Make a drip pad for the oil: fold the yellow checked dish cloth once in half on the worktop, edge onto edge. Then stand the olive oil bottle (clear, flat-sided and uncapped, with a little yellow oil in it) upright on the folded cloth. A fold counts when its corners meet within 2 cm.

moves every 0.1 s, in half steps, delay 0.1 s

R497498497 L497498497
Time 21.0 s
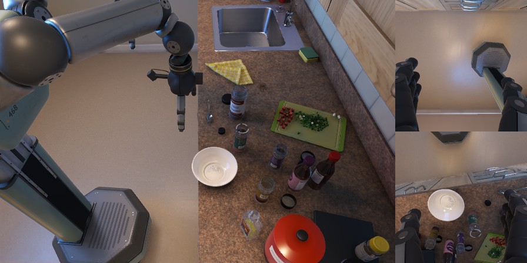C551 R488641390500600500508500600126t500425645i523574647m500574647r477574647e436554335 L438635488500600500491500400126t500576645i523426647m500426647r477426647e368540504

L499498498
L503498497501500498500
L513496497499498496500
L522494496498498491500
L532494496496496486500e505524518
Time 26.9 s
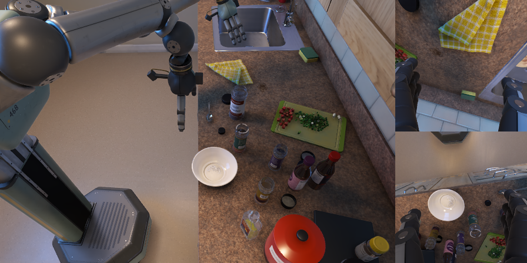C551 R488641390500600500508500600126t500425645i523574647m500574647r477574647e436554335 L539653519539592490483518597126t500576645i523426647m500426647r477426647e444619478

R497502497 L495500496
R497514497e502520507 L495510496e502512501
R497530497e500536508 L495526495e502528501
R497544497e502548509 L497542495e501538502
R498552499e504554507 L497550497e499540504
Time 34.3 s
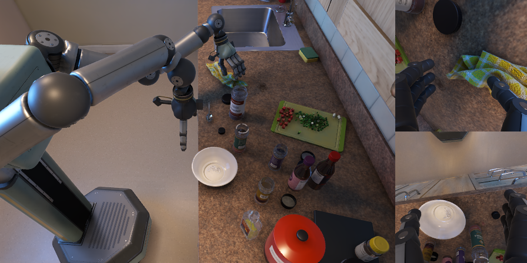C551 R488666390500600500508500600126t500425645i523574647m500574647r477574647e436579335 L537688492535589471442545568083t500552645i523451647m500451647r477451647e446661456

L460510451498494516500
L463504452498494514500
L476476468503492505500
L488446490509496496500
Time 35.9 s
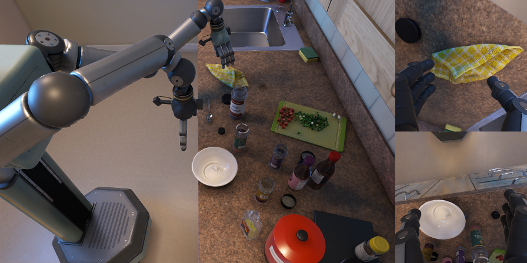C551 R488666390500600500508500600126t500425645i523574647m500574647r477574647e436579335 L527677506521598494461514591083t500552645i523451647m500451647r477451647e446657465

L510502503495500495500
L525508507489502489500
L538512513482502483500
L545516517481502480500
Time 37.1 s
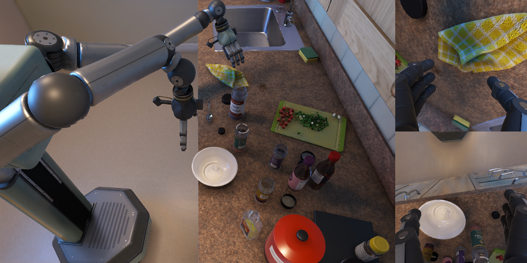C551 R488666390500600500508500600126t500425645i523574647m500574647r477574647e436579335 L539681510537590477467536588083t500552645i523451647m500451647r477451647e447648471

L497496497502506501500t500497500i500503500m500503500r500503500
L495496495508514500500t500493500i500506500m500506500r500506500
L495496495514524502500t500490500i500509500m500509500r500509500
L496496493520534503500t500490500i500511500m500511500r500511500
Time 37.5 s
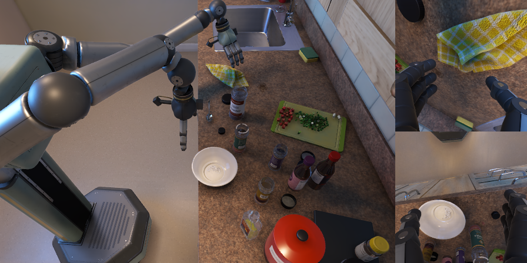C551 R488666390500600500508500600126t500425645i523574647m500574647r477574647e436579335 L539681509535591478474532591076t500548645i523454647m500454647r477454647e447647471

L496494493524540503500t500492500i500505500m500505500r500505500
L497496489526542503500t500494500i500505500m500505500r500505500
L496496491526542503500t500500499i500504500m500504500r500504500
L494496490526542503500t500495499i500507499m500507499r500507499
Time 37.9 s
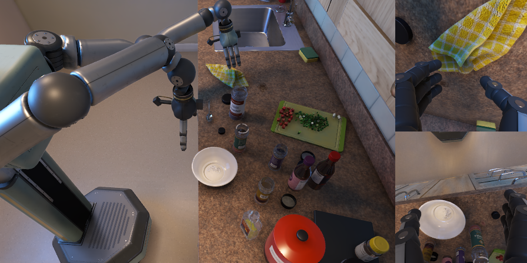C551 R488666390500600500508500600126t500425645i523574647m500574647r477574647e436579335 L540681508526595486501514599059t500539645i523462647m500462647r477462647e447643474

L495496488526542505500t500499500i500501500m500501500r500501500
L495496488526542505500t500499500i500499500m500499500r500499500
L494496490526542503500
L494496490526542503500
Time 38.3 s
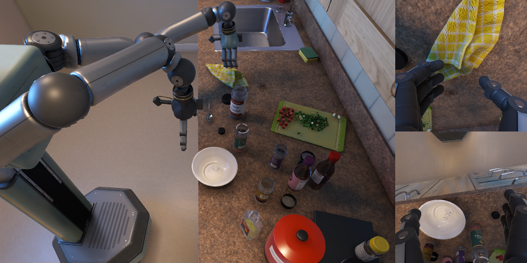C551 R488666390500600500508500600126t500425645i523574647m500574647r477574647e436579335 L539681507521598496529498596055t500538645i523465647m500465647r477465647e448640474

L494496490522536504500
L494498492516526502500
L495498495510516501500
hold
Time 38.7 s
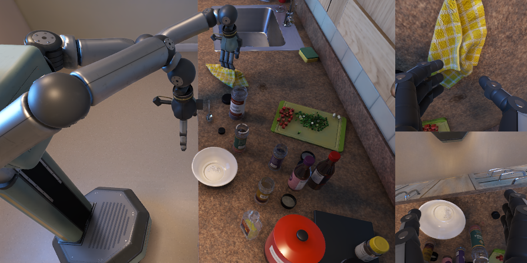C551 R488666390500600500508500600126t500425645i523574647m500574647r477574647e436579335 L539681506519598508554483582056t500538645i523464647m500464647r477464647e448641473

hold
hold
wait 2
L493496496
hold
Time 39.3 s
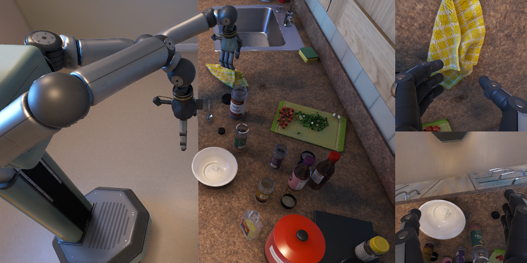C551 R488666390500600500508500600126t500425645i523574647m500574647r477574647e436579335 L539681506519598509555482581056t500538645i523464647m500464647r477464647e448641473

hold
hold
L493506494499500504500t500497500i500504500m500504500r500504500
L491516493496500507500t500493500i500507500m500507500r500507500
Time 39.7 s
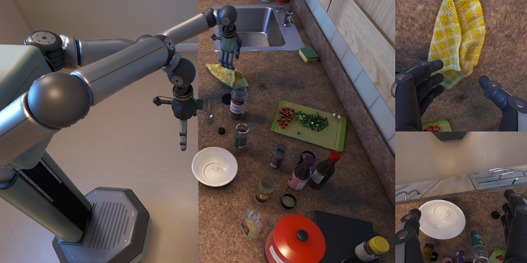C551 R488666390500600500508500600126t500425645i523574647m500574647r477574647e436579335 L539681506519598509555482581056t500538645i523464647m500464647r477464647e448642473

L491522493496500507500t500490500i500510500m500510500r500510500
L491524493496500507500t500488500i500511500m500511500r500511500
L491524493498500508500t500495499i500503499m500503499r500503499
L491522495499500504500t500499500i500501500m500501500r500501500
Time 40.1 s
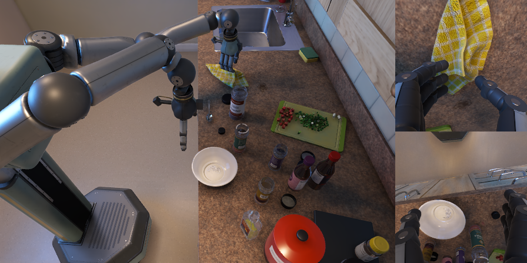C551 R488666390500600500508500600126t500425645i523574647m500574647r477574647e436579335 L538686505513599506556488582038t500529645i523474647m500474647r477474647e448639473

L491520495499500502500t500499500i500502500m500502500r500502500
L493522496i500501500m500501500r500501500
L495520496t500490498i500505499m500505499r500505499
L495516496t500499500i500501500m500501500r500501500
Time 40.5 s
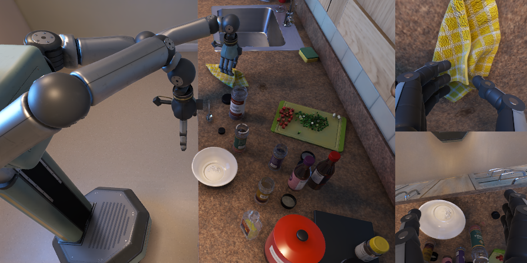C551 R488666390500600500508500600126t500425645i523574647m500574647r477574647e436579335 L538692505511599505556490582033t500527645i523476646m500476646r477476647e448639473

Lt500499500
L493500496t500495499i500503500m500503500r500503500
Lt500500501i500501500m500501500r500501500
Lt500498500i500501500m500501500r500501500
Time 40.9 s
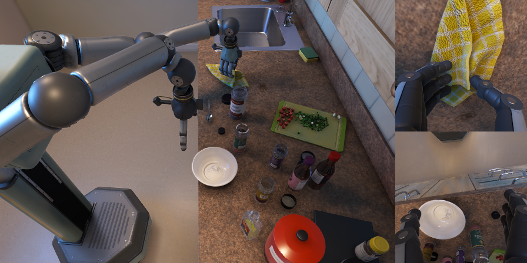C551 R488666390500600500508500600126t500425645i523574647m500574647r477574647e436579335 L538695505511599505556490582027t500523644i523478646m500478646r477478646e448639473

Lt500502501i500499500m500499500r500499500
L495496495
L500500494
L504506493
L505508491
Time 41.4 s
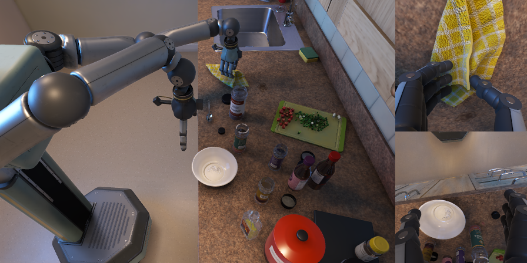C551 R488666390500600500508500600126t500425645i523574647m500574647r477574647e436579335 L538695505511599505556490582027t500523645i523478646m500478646r477478646e448639473

L505506491
L502502494
hold
hold
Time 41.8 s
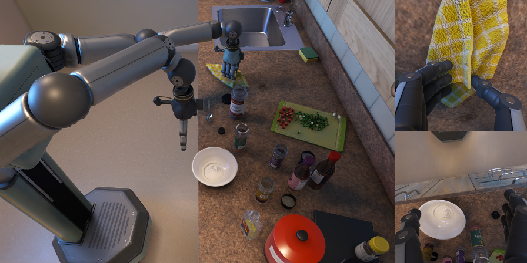C551 R488666390500600500508500600126t500425645i523574647m500574647r477574647e436579335 L541697504510599505556490582027t500523645i523478646m500478646r477478646e450635472

hold
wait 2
L491496495
hold
L491498495
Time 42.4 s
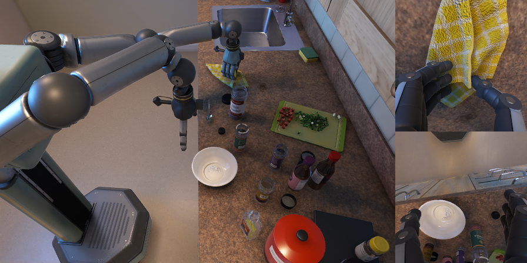C551 R488666390500600500508500600126t500425645i523574647m500574647r477574647e436579335 L540697504510599505556490582027t500523645i523478646m500478646r477478646e450635472

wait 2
Lt500499500
Lt500496500i500504500m500504500r500504500
Lt500495500
Lt500495500i500504500m500504500r500504500
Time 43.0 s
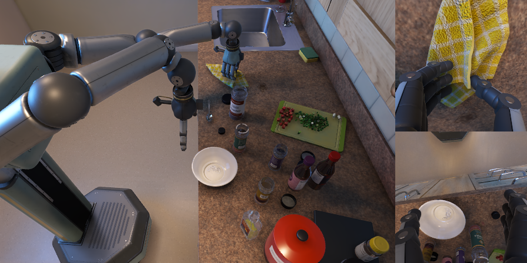C551 R488666390500600500508500600126t500425645i523574647m500574647r477574647e436579335 L540697504511599505556490582024t500521645i523480646m500480646r477480646e450636472

Lt500495500i500504500m500504500r500504500
Lt500495500i500504500m500504500r500504500
Lt500495500i500504500m500504500r500504500
Lt500495500i500504500m500504500r500504500
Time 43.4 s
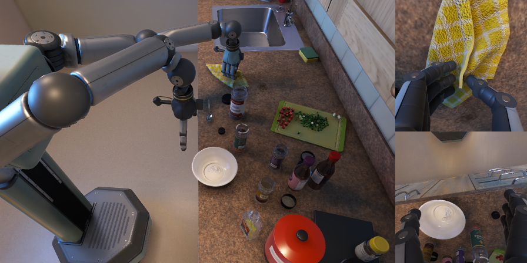C551 R488666390500600500508500600126t500425645i523574647m500574647r477574647e436579335 L540697504511599505556490582013t500516645i523484646m500484646r477484646e450636472

Li500504500m500504500r500504500
Li500504500m500504500r500504500
Lt500494498i500502499m500502499r500502499
L493496496t500487495i500506498m500506498r500506498
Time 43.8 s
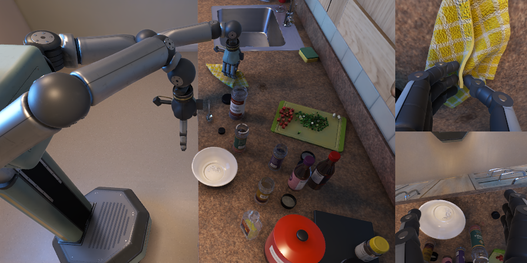C551 R488666390500600500508500600126t500425645i523574647m500574647r477574647e436579335 L540697504511599505556490582005t500512645i523489646m500489646r477489646e450636472

Lt500486493i500506497m500507497r500506497
Lt500490495i500504498m500506498r500504498
Lt500493497i500501500m500505499r500501500
Lt500495498i500499501r500499501
Lt500496498m500505499
Lt500497499m500505499r500499501
Lt500498499i500499501m500504499r500499501
Lr500498501
Lt500499500i500499501m500503499
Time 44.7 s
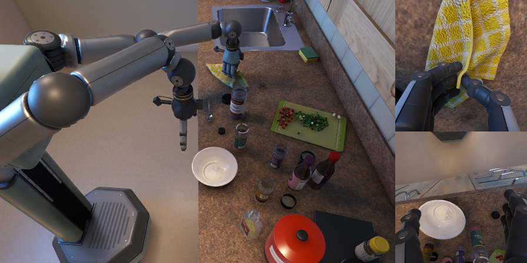C551 R488666390500600500508500600126t500425645i523574647m500574647r477574647e436579335 L540697504511599505556490582002t500508644i523492646m500488647r477492646e450636472

Li500499500
Lt500500501i500499500
hold
Lm500502499
Lt500501500i500499501r500499501
L488492490498500499500
L483484487498500501500m500502500
L478480483498500506500
L475476478498500506500
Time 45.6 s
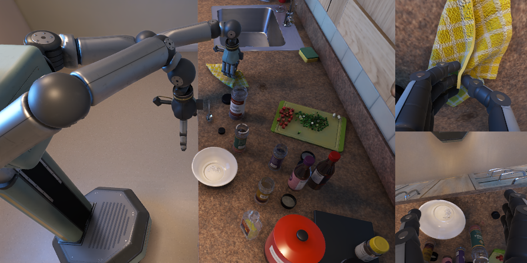C551 R488666390500600500508500600126t500425645i523574647m500574647r477574647e436579335 L539696503510599504556491582003t500509645i523490647m500488647r477490647e449638472

L477476479499500504500e500516492
L480482484499500504500e500510494
L486490490e501498498
Le502494499
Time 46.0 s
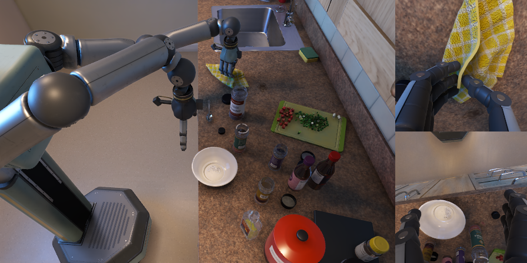C551 R488666390500600500508500600126t500425645i523574647m500574647r477574647e436579335 L536692499507600503557493582003t500510645i523490647m500489647r477490647e449641471

hold
L493496496
hold
hold
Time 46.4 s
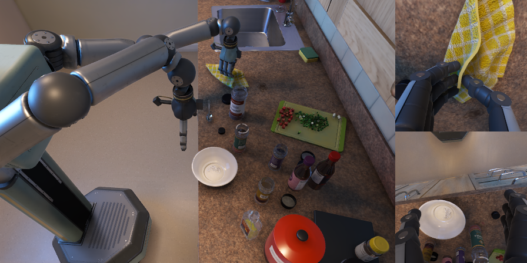C551 R488666390500600500508500600126t500425645i523574647m500574647r477574647e436579335 L535692499506600503557494582003t500510645i523490647m500489647r477490647e449641471

hold
hold
L497496497
hold
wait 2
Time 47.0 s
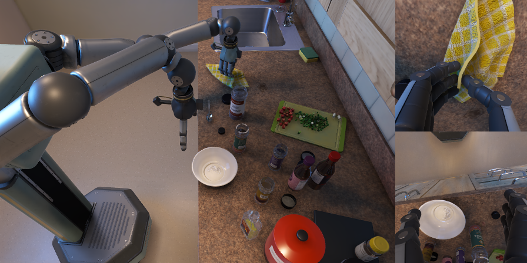C551 R488666390500600500508500600126t500425645i523574647m500574647r477574647e436579335 L535692499506600503557494582003t500510645i523490647m500489647r477490647e449641471

L481492486503502497500
L467490476507504491500
L456490471510504488500
L452490470510502488500
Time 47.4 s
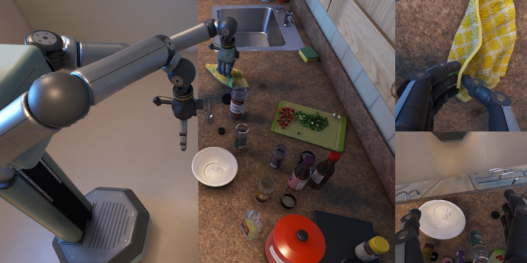C551 R488666390500600500508500600126t500425645i523574647m500574647r477574647e436579335 L533691497509599505558490581003t500510645i523490647m500489647r477490647e448649468

L448496469511502489500e474592430
L447502467514502487500e458598436
R497498497 L446506464514504485500e450592449
L448512465515504483500
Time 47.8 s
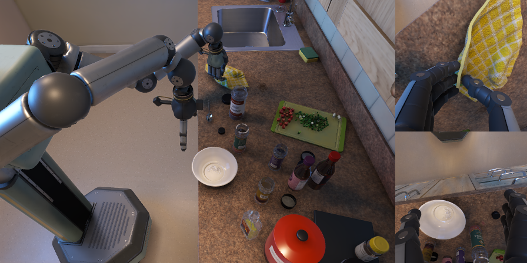C551 R488666389499600500508500600126t500425645i523574647m500574647r477574647e436579335 L523690491519597514557477579003t500510645i523490647m500489647r477490647e442670452

L450518463517502484500
L451520461517502484500
L452522464516502486500
L460518472514500487500
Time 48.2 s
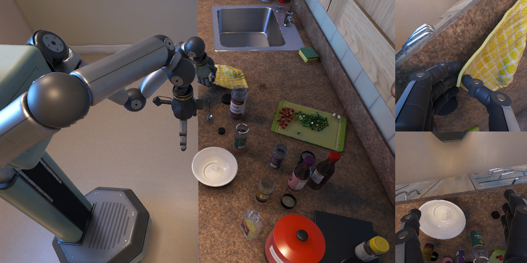C551 R488666389500600500508500600126t500425645i523574647m500574647r477574647e436579335 L512694484532591526555460573003t500510645i523490647m500489647r477490647e429686443

L470512479509500490500
R498500499 L484504489
L495500495
hold
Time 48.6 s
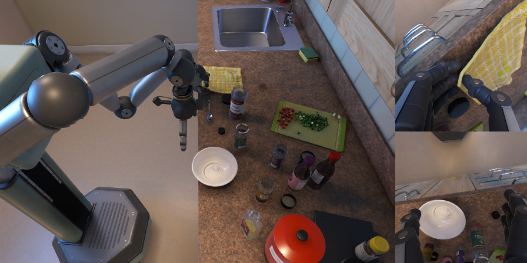C551 R488666389500600500508500600126t500425645i523574647m500574647r477574647e436579335 L506697480538587532552451570003t500510645i523490647m500489647r477490647e419694442

hold
hold
hold
L499496502
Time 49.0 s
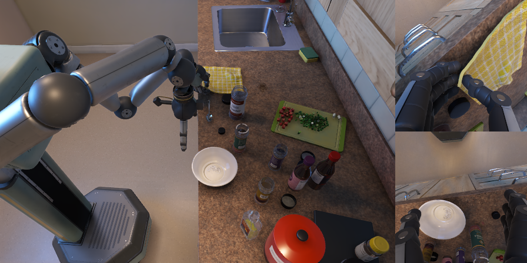C551 R488666390500600500508500600126t500425645i523574647m500574647r477574647e436579335 L506697479538587532553452570003t500510645i523490647m500489647r477490647e419694442

hold
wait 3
Lr500499500
Lt500504500i500496500m500497500r500496500
Lt500512500i500490500m500490500r500489500
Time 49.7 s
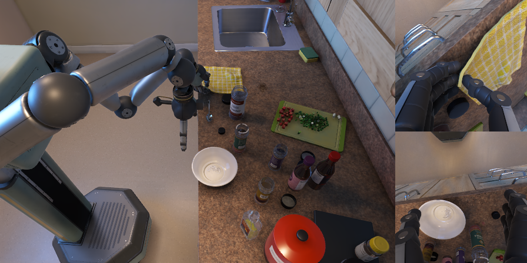C551 R488666390500600500508500600126t500425645i523574647m500574647r477574647e436579335 L507697480538587532553452570003t500510645i523490647m500489647r477490647e419693442

L498498499t500515500i500487500m500487500r500487500
Lt500513500i500489500r500489500
hold
hold
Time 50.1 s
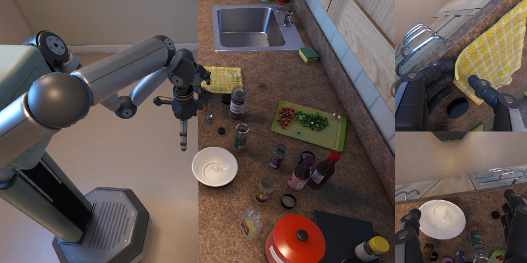C551 R488666390500600500508500600126t500425645i523574647m500574647r477574647e436579335 L507697480538587532553452570026t500522645i523478647m500478647r477478647e419693442

hold
hold
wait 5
L495482495
L491466493
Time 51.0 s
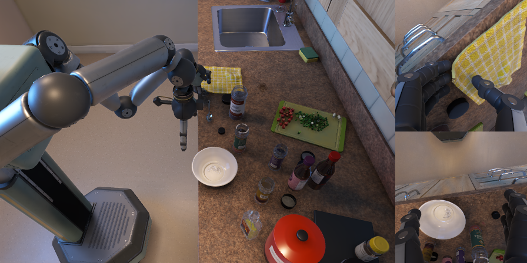C551 R488666390500600500508500600126t500425645i523574647m500574647r477574647e436579335 L507697480538587532553452570033t500526645i523476647m500476647r477475647e419693442

L494452500498496499500
L497446510495490503500e520482518
L508456525488484505500e515484556
L517470542484478506500e516478575
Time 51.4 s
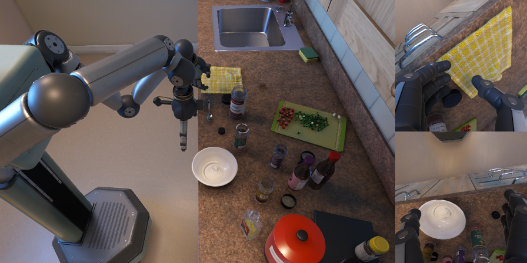C551 R488666389500600500508500600126t500425645i523574647m500574647r477574647e436579335 L506687481535588531550454574033t500526645i523475647m500476647r477475647e423691441

L523480552481474507500e522468577
L525484553481474507500e526460570
L525484551481474507500e528456562
L525484551482474505500e531450554
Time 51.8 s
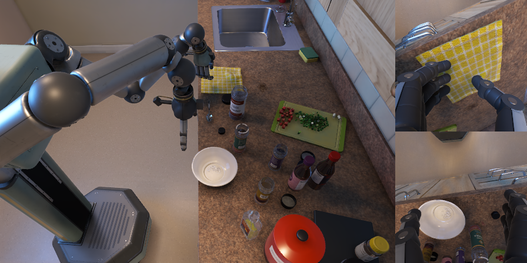C551 R488666390500600500508500600126t500425645i523574647m500574647r477574647e436579335 L512683493525594524536468588033t500526645i523475647m500476647r477475647e428684456

L525484553482474505500e533444545
L525482553482474505500
L525482553483474508500
L525484551483474508500
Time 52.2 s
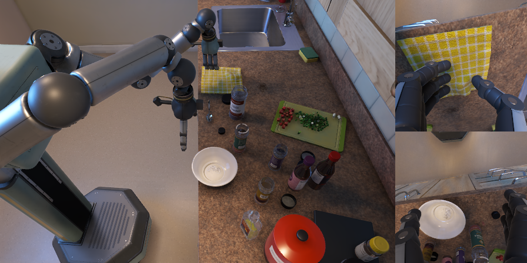C551 R488666390500600500508500600126t500425645i523574647m500574647r477574647e436579335 L517680505516598514519483597033t500526645i523475647m500476647r477475647e435672466

R497498497 L522486541486478504500
L514488531489484501500
L506490516494490500500
L499494504
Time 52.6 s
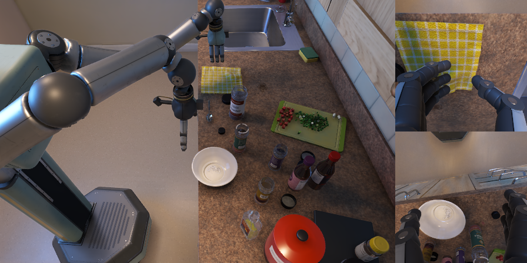C551 R488666390500600500508500600126t500425645i523574647m500574647r477574647e436579335 L522678513511599505505494600033t500526645i523475647m500476647r477475647e442659471

hold
hold
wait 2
L499498498
hold
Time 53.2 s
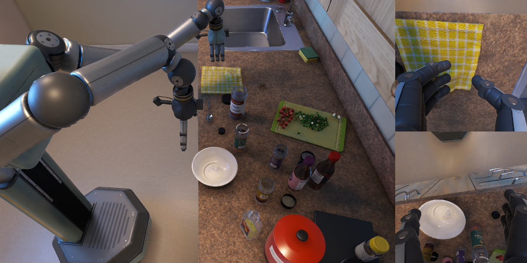C551 R488666390500600500508500600126t500425645i523574647m500574647r477574647e436579335 L522678513511599505504494600033t500526645i523475647m500476647r477475647e442658472

hold
L503508503
L508522508498500501500
L514536516497500503500
L519546522495500503500
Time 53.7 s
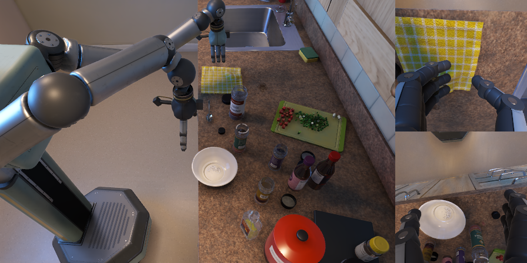C551 R488666389500600500508500600126t500425645i523574647m500574647r477574647e436579335 L523681514510599504504495600033t500526645i523475647m500476647r477475647e442657472

L521550522496498501500
L521548522496498501500
L514542516
L506536508498500499500
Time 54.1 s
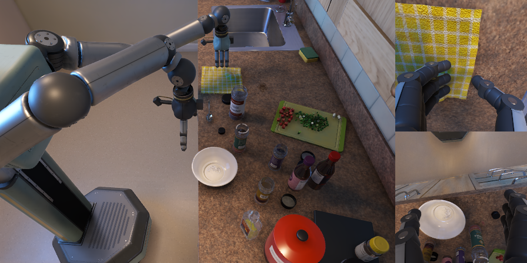C551 R488666390500600500508500600126t500425645i523574647m500574647r477574647e436579335 L528692520508600501503499600033t500526645i523475647m500476647r477475647e445648475

L499530502
L496520499
L495516496
L495512496
